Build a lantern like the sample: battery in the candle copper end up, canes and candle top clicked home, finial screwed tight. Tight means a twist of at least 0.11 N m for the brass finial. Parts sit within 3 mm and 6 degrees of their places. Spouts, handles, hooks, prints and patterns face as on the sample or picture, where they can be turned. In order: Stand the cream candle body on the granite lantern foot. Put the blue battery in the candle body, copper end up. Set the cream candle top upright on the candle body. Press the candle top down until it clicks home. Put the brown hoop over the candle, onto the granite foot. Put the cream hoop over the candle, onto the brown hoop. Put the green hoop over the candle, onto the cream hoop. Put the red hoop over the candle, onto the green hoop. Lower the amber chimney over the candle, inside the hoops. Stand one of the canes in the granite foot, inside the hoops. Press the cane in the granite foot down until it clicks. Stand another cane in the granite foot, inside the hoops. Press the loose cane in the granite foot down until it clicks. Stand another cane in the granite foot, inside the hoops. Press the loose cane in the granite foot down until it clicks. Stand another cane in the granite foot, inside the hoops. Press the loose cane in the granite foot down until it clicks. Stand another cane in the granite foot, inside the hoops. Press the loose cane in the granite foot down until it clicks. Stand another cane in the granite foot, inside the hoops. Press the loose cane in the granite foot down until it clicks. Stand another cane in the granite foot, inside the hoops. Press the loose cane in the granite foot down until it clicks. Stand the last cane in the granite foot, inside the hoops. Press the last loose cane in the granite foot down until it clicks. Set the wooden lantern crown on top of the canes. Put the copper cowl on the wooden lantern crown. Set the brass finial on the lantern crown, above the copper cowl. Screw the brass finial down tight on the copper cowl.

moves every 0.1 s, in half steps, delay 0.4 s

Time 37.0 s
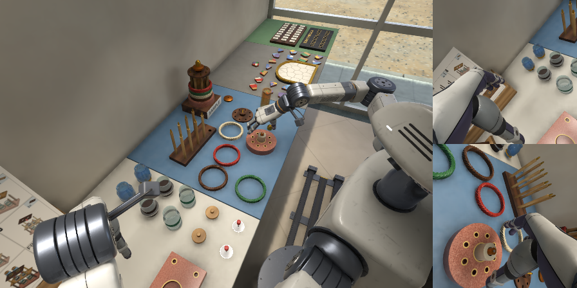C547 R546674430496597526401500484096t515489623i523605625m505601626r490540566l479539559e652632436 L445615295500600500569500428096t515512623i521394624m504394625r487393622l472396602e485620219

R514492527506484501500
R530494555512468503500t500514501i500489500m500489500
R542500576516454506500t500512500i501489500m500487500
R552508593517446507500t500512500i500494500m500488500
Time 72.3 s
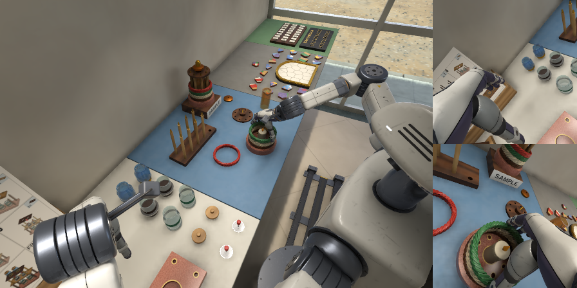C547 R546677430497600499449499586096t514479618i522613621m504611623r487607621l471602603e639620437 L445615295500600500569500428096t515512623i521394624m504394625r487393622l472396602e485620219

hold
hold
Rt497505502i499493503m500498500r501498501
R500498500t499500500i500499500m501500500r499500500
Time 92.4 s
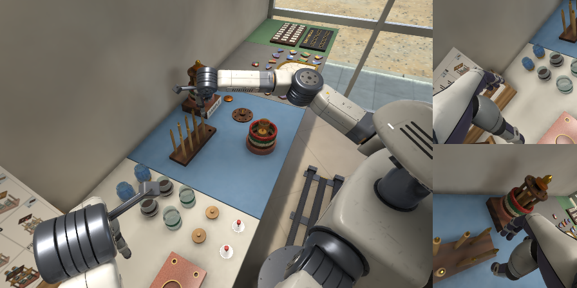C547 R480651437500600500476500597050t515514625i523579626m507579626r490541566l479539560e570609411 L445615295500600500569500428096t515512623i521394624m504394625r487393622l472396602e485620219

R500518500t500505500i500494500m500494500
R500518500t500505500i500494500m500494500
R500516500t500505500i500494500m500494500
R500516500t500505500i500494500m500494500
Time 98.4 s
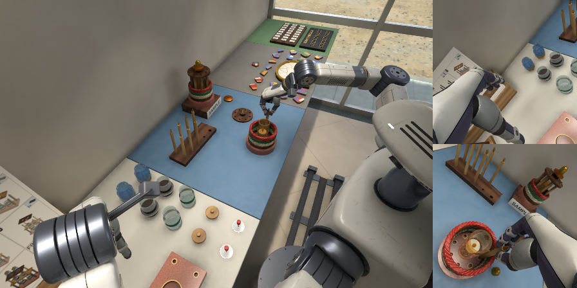C547 R551657439501600498409502542004t515534625i524553626m506553626r490541563l479540558e656620434 L445615295500600500569500428096t515512623i521394624m504394625r487393622l472396602e485620219

Rt500501500i500499500m500499500
R502494499503500500500t500498500i500502500m500502500
R502484496506500501500t500496500i500504500m500504500
R502478496t500494499i500513500m500509499r500500501
R502480496t500496499i499509499r500500502l500500501
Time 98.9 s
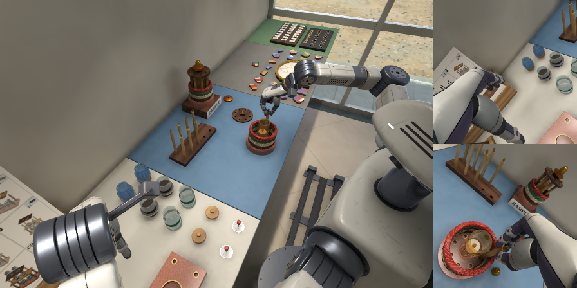C547 R551657439501600498409502542005t515534625i524553627m506553626r490541563l479540558e656620434 L445615295500600500569500428096t515512623i521394624m504394625r487393622l472396602e485620219

R502486499t500501500i499504499m500504500
Rt500503500i500499499l500500501
Rr500499501
Rt500502500i500499500
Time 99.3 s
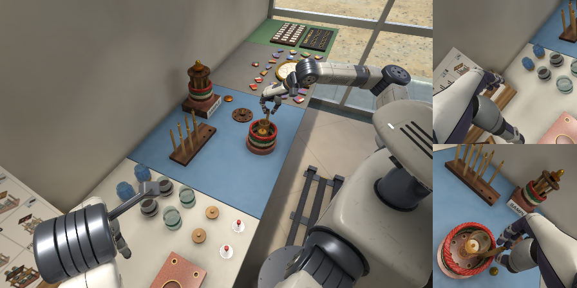C547 R552653438500600500409500542018t515529624i524563626m506561625r490541564l479540558e656619434 L445615295500600500569500428096t515512623i521394624m504394625r487393622l472396602e485620219

Rt500501500
hold
hold
Rt500506500i500495500m500494500
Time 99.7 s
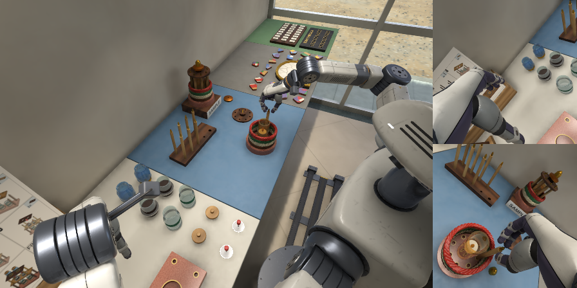C547 R552653438500600500409500542015t515532625i524562625m506562626r490540566l478540559e656619434 L445615295500600500569500428096t515512623i521394624m504394625r487393622l472396602e485620219

hold
Rt500506500i500494500m500494500
Rt500506500i500494500m500494500
Rt500505500i500494500m500494500
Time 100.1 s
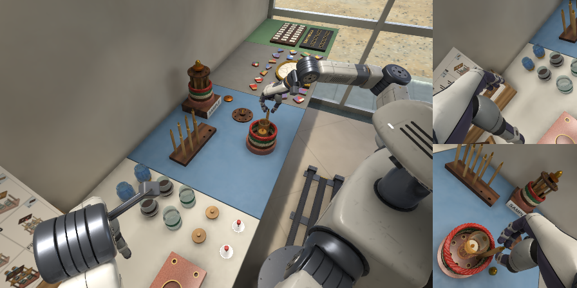C547 R552653438500600500409500542012t515533625i524561626m506560626r490540566l478540559e656619434 L445615295500600500569500428096t515512623i521394624m504394625r487393622l472396602e485620219

Rt500503499i500499500m500498499
Rt500507497i499498498m500497497r500501498l501500499
Ri499499498m500498497r500500497l501500497
R500502500t500507498i499496499m500495498
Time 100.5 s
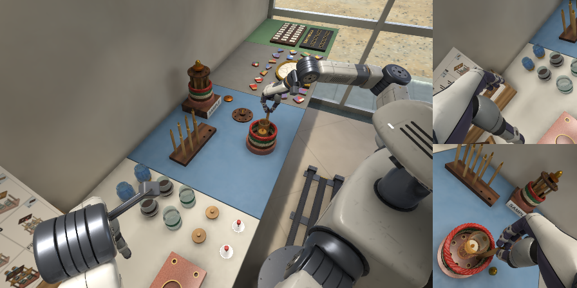C547 R552653438500600500409500542000t515539625i524553626m506554627r490540566l478540559e656619434 L445615295500600500569500428096t515512623i521394624m504394625r487393622l472396602e485620219

R500504503r500500497
R500510503l500501498
R500516503r500501498
R501522502t500508498r500501498
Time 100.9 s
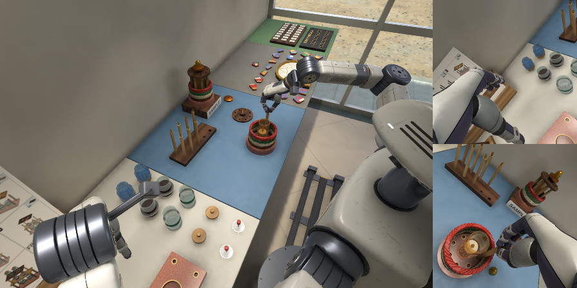C547 R552653438500600500409500542000t516540624i524554625m506555626r490540563l479540557e656619434 L445615295500600500569500428096t515512623i521394624m504394625r487393622l472396602e485620219

R501526502m500497499l500500499
R500526500t500510497i499496499m500497499r499501498l500500498
Rr499501498
R498524501
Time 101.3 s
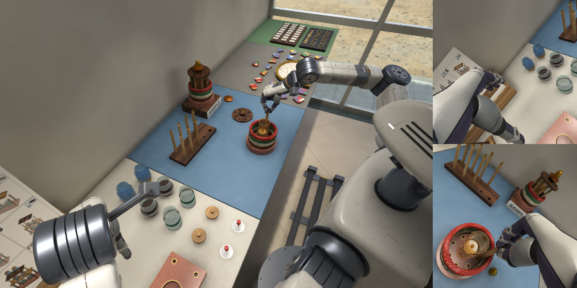C547 R552654439500600501409499542000t515539625i523552626m506551625r491541561l479541555e656619434 L445615295500600500569500428096t515512623i521394624m504394625r487393622l472396602e485620219

R500510500r500501498l500501499
R500494500
R497474500
R497460500i499496498
R499462498t501508497
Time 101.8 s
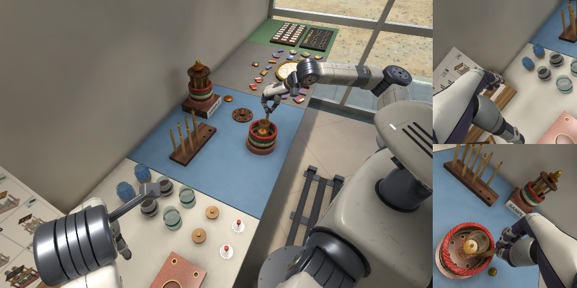C547 R552654439499600501409499542000t515539625i523552626m506551625r490542558l479541553e656620434 L445615295500600500569500428096t515512623i521394624m504394625r487393622l472396602e485620219

Rt501507498
hold
hold
R498498501m500498499
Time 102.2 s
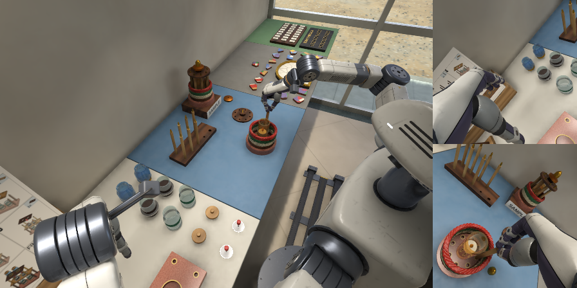C547 R552649439500600500409500542000t515544624i523550625m506549624r490543557l478542552e655618434 L445615295500600500569500428096t515512623i521394624m504394625r487393622l472396602e485620219

R489494498500498500500t500503498i500499499m500500499r500500501l501499501
R475488496500494500500t500493500i500507501m500508501r500500503l501498503
R448488493500488500500t500484501i502514501m500516501r500498506l501497504e455482510
R421488490500482500500t500482501i500516500m500517501r500499503l500499505
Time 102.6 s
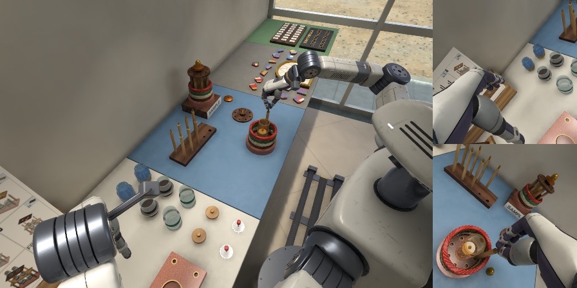C547 R552648439500600500409500542000t515544624i523551625m506550625r490543557l478542552e655618434 L445615295500600500569500428096t515512623i521394624m504394625r487393622l472396602e485620219

R402492487500480500500r500500502
R394494482500478500500r500500502l500500503
R392496484501476502500
R392498484501476502500r500500502
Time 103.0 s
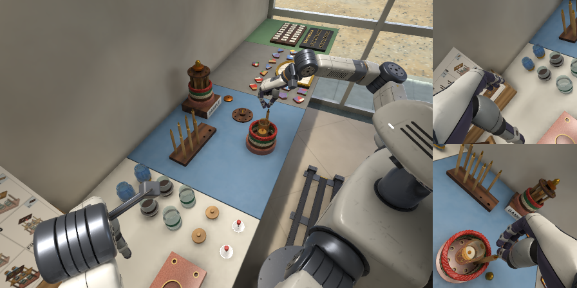C547 R545646438500600500407500537012t515534624i525561626m506561625r490541562l479539556e646615436 L445615295500600500569500428096t515512623i521394624m504394625r487393622l472396602e485620219

R392502484500476500500r500500502e397494493
R394500485500476500500e399494486
R392502484501476502500r500499501e396502481
R392504484501476502500e393506474
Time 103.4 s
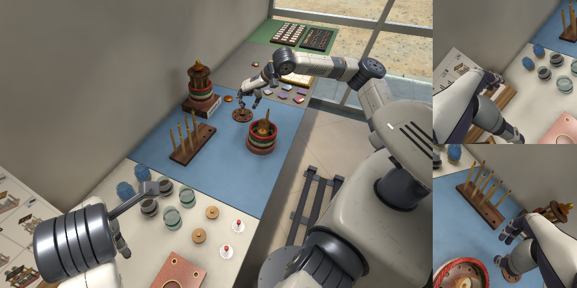C547 R524645435500600500402500521029t515525624i524569625m506569625r490541564l479539559e625614437 L445615295500600500569500428096t515512623i521394624m504394625r487393622l472396602e485620219

R392508484501476502500e390510466
R394506485501478502500e388512457
R401510485500480500500e397508448
R408512485498480501500
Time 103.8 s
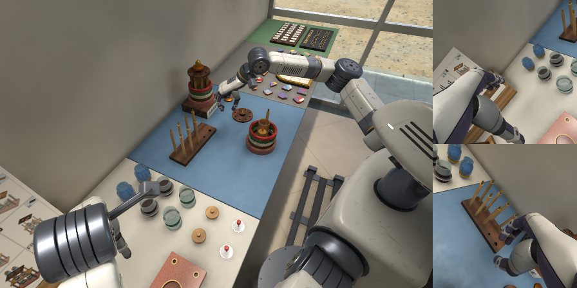C547 R503645431501600500400501505029t515525624i524569625m506569625r490541566l479539559e604613433 L445615295500600500569500428096t515512623i521394624m504394625r487393622l472396602e485620219

R433514492501486502500
R458516496501490502500
R483510500
hold
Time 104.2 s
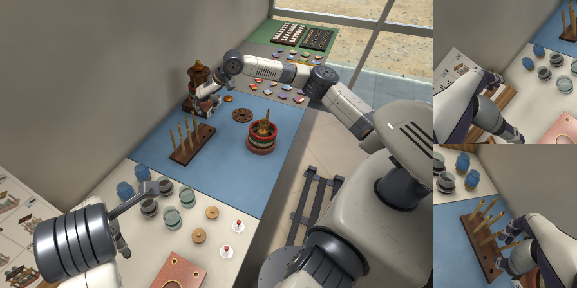C547 R482647428501600500401501489029t515525624i524569625m506569625r490540566l479539559e582615423 L445616295500600500569500428096t515512623i521394624m504394625r487393622l472396602e485620219

hold
hold
hold
R500514503t500505500i500496500m500495500
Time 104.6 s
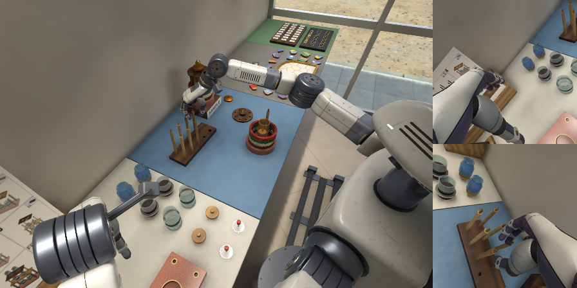C547 R474649427501600500401501483029t515525624i524569625m506569625r490540566l479539559e576617419 L445616295500600500569500428096t515512623i521394624m504394625r487393622l472396602e485620219

R501530502
R501544502t500505500i500496500m500495500
R501546502t500504500i500496500m500495500
R500538500t500504500i500496500m500495500
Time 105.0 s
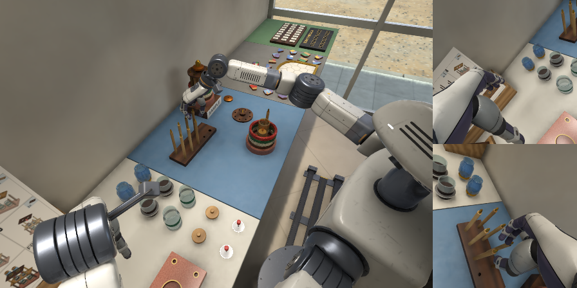C547 R474650427500600500401500483027t515526624i524568625m506568625r490540566l479539559e576617419 L445615295500600500569500428096t515512623i521394624m504394625r487393622l472396602e485620219

R499528498t499504500i500496500m500495500
R500514500t499504500i500495500m500495500
Rt500504500i500495500m500495500
Rt500505500i500495500m500495500
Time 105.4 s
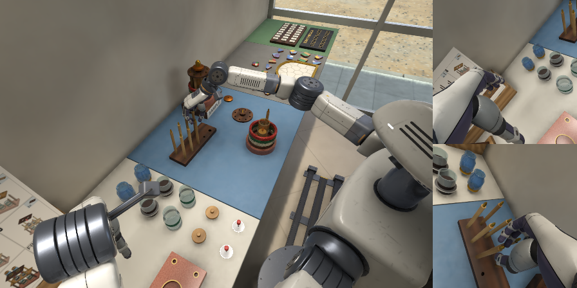C547 R474658427500600500401500483015t516532624i524563625m506561626r490540566l479539559e577622421 L445615295500600500569500428096t515512623i521394624m504394625r487393622l472396602e485620219

Rt500505500i500495500m500494500
Rt500503499i499499499m500499499
Rt501507497i499497498m500498498r500500498l500501498
Rt501508497r500500497l501500497
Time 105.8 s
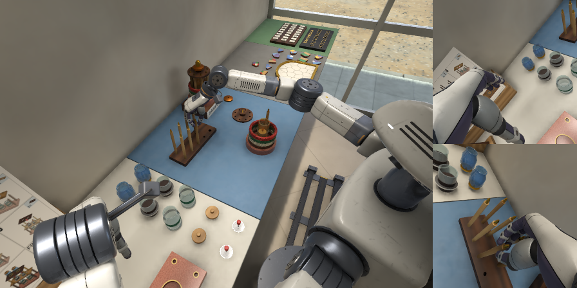C547 R474660427500600500401500483006t515536625i524558626m506555626r490540566l479539559e577623421 L445615295500600500569500428096t515512623i521394624m504394625r487393622l472396602e485620219

Rt501508498i499495499m500496499r500500497l501500497
Rr500500497l501501498
R500492500t500505499i499496499m500497499r500500497l500500498
R500478500m500498499l500501498
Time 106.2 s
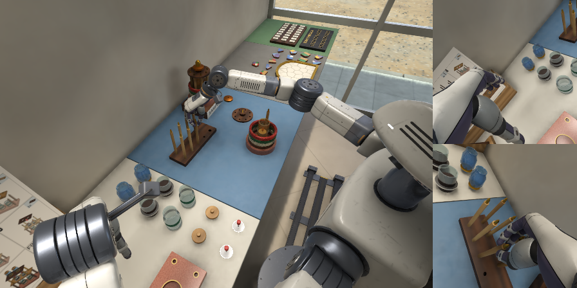C547 R474660427500600500401500483003t515538624i524558625m506554625r490540564l479539557e577623421 L445616295500600500569500428096t515512623i521394624m504394625r487393622l472396602e485620219

R504452499t500504499m500499499r500501498
R517424500i499497499r500501500l500501500e514458502
R536408502500498500500t500503499l500500501e528450512
R557404504m500499500r500500502e548448522
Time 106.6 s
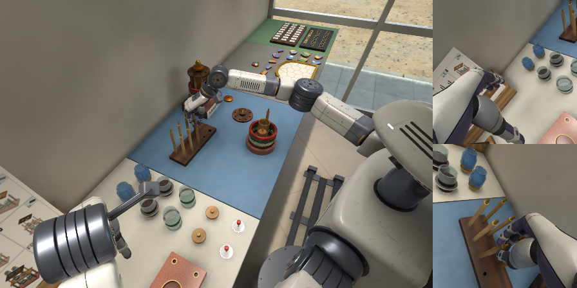C547 R474657427500600500401500483003t515537625i524557626m506553626r490540560l479540555e577622421 L445616295500600500569500428096t515512623i521394624m504394625r487393622l472396602e485620219

R572412505500496500500i500498500l500499502
R585418508500496500500
R592428508500494500500r500500501
R598434506499494498500t500503499i499497499m500499499
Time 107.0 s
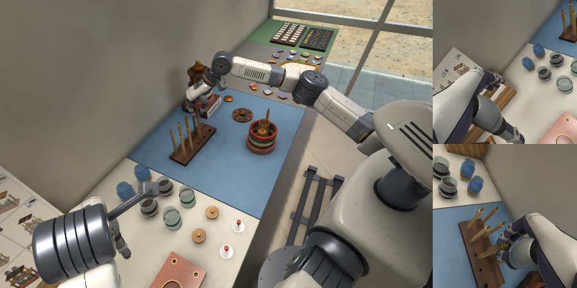C547 R481642427500600500402500482004t515537625i524557626m506554625r490541561l479540555e582613423 L445616295500600500569500428096t515512623i521394624m504394625r487393622l472396602e485620219

R601440507499494498500
R603446507499494498500r500500501l501500501
R606452508500494500500e587488522
R609458508499494498500e590490516
